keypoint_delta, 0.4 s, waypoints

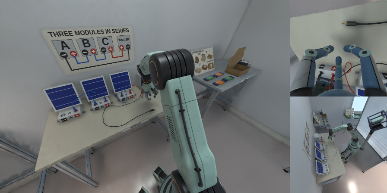R 51 492 600, 23 97 9, -97 22 12, 31, tips 0 -23 147, 20 12 147, -20 12 147. Base. Camera 1443, 0 63 77, 100 0 0

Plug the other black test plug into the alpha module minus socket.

R436534424564448537588479511t500500500i501500500m500500500
